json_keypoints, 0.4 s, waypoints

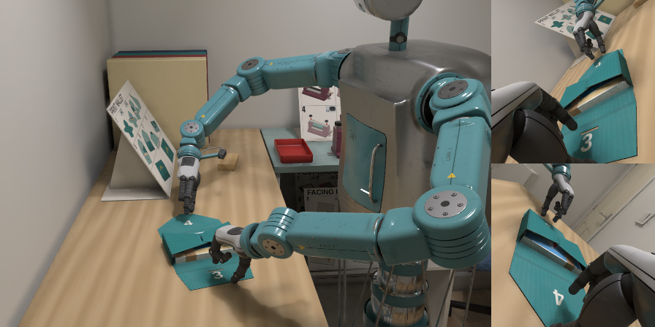R 526 -178 27, 11 32 -94, 32 89 34, 28, tips 15 17 125, 15 76 126, 7 44 74. L 498 134 28, 17 -30 -94, -47 81 -34, 28, tips 16 -17 125, 15 -77 125, 6 -43 74. Base. Camera 685 1042 590, -23 -91 -34, -97 25 0
{"right": {"points": [512.5, -216.9, 139.8, 518.1, -199.7, 18.7, 533.4, -157.2, 35.0], "thumb": [15.0, 17.1, 124.5], "index": [15.0, 76.2, 125.7], "middle": [6.6, 43.9, 73.8]}, "left": {"points": [477.6, 169.7, 140.7, 486.4, 153.3, 19.8, 508.8, 114.7, 36.0], "thumb": [15.6, -17.5, 124.7], "index": [15.3, -76.6, 125.1], "middle": [6.2, -43.4, 74.0]}, "base": [0.0, 0.0, 0.000]}

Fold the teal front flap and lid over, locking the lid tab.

{"right": {"points": [513.6, -207.4, 134.0, 519.5, -190.1, 13.0, 534.8, -147.8, 29.2], "thumb": [15.1, 16.9, 124.5], "index": [15.0, 76.3, 125.7], "middle": [6.6, 43.9, 73.9]}, "left": {"points": [478.6, 161.0, 134.8, 488.8, 144.3, 14.1, 511.2, 106.4, 30.4], "thumb": [16.3, -17.7, 125.0], "index": [15.3, -75.7, 125.9], "middle": [6.1, -42.8, 74.5]}, "base": [-0.5, 0.4, 0.000]}
